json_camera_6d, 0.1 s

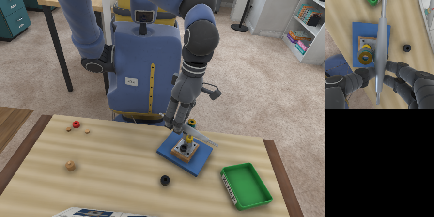R 50 43 624, -14 77 63, -53 48 -70, 14, tips 0 -19 175, 15 19 178, -15 17 177. Camera 625, 8 -72 -69
{"arm": {"position": [0.050, 0.043, 0.624], "rotation": [0.838, 0.430, -0.336, -0.527, 0.476, -0.704], "gripper": 0.014, "thumb": [0.000, -0.019, 0.175], "index": [0.015, 0.019, 0.178], "middle": [-0.015, 0.017, 0.177]}}

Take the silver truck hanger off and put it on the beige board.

{"arm": {"position": [0.011, 0.047, 0.619], "rotation": [0.833, 0.435, -0.341, -0.534, 0.475, -0.700], "gripper": 0.000, "thumb": [0.000, 0.010, 0.161], "index": [0.015, -0.006, 0.166], "middle": [-0.015, -0.005, 0.168]}}
